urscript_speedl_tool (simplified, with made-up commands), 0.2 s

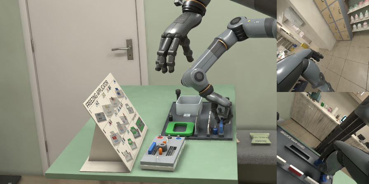R 309 692 1761, 0 100 0, 98 0 -20, 7, tips 17 34 123, 24 57 125, 6 58 124, -13 41 58. L 85 285 1180, 0 100 0, 71 0 70, 96, tips 17 13 122, 29 -106 123, 6 -107 125, -18 -107 121. Camera 748, -2 29 96, 100 7 0

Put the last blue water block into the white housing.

right: speedl(in_tool([-0.032, -0.017, -0.094, 0.00, 0.00, -0.30]), a=5)
right: rq_move(255)
right: set_thumb([0.000, 0.000, 0.000])
right: set_index([0.000, 0.000, 0.000])
right: set_middle([0.000, 0.000, 0.000])
right: set_ring([0.000, 0.000, 0.000])
left: speedl(in_tool([0.000, 0.000, 0.000, 0.00, 0.00, 0.00]), a=5)
left: rq_move(0)
left: set_thumb([0.000, 0.000, 0.000])
left: set_index([0.000, 0.000, 0.000])
left: set_middle([0.000, 0.000, 0.000])
left: set_ring([0.000, 0.000, 0.000])
